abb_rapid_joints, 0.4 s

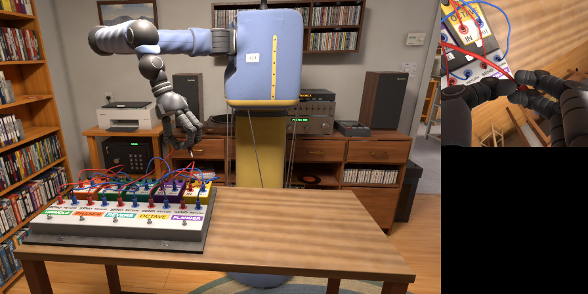R joints 91 53 -92 103 -67 10 75, 784 -243 266, 12 39 -91, 37 83 41, 0, tips 0 -9 157, 15 9 160, -15 1 157. Torso joints 813. Base. Camera 1542 -36 537, -94 -13 -33, -13 99 -1
MoveAbsJ [90.8,53.1,-92.0,103.0,-66.8,9.6,75.2], vmax, fine, tool0;
g_MoveTo 0.0;
Set_thumb [0.0,-9.1,157.3];
Set_index [15.2,9.0,160.2];
Set_middle [-15.2,0.7,156.6];
Set_torso [812.6];
Set_base [0.0,0.0,0.0];

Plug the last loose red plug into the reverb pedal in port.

MoveAbsJ [85.6,65.3,-87.3,105.1,-61.6,16.6,96.5], vmax, fine, tool0;
Set_thumb [0.0,2.7,149.7];
Set_index [15.2,-4.5,152.7];
Set_middle [-15.2,-5.3,153.6];
Set_torso [815.6];
Set_base [0.0,0.1,0.0];
